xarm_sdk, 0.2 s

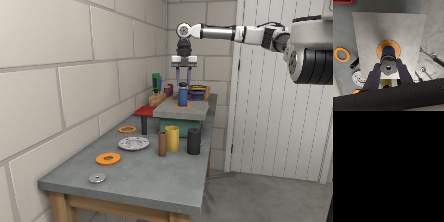R 744 -183 231, 0 0 -100, -80 -59 0, 36. Base. Camera 204 700 377, 56 -78 -26, -81 -58 0
arm.set_servo_cartesian([743.9, -182.9, 231.1, 180.0, -0.1, -53.6])
arm.set_gripper_position(278)
base.move(0.0, 0.0, 0.0)

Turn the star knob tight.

arm.set_servo_cartesian([742.8, -182.2, 232.1, 180.0, -0.1, -81.3])
arm.set_gripper_position(201)
base.move(0.1, 0.1, 0.0)
